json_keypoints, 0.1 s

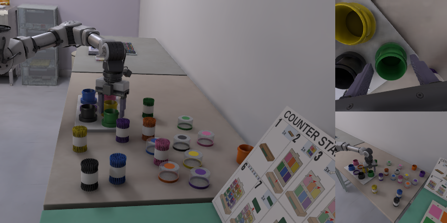R 625 -151 60, -1 -1 -100, 77 -64 0, 71. Base. Camera 327 -1337 544, 37 86 -36, 93 -37 8
{"arm": {"points": [625.8, -150.2, 180.1, 590.1, -121.6, 60.2, 659.9, -180.3, 60.1]}, "base": [0.0, 0.0, 0.000]}

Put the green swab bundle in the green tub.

{"arm": {"points": [644.4, -142.1, 214.6, 613.4, -117.4, 94.6, 674.1, -168.4, 94.6]}, "base": [-0.1, 0.0, 0.000]}
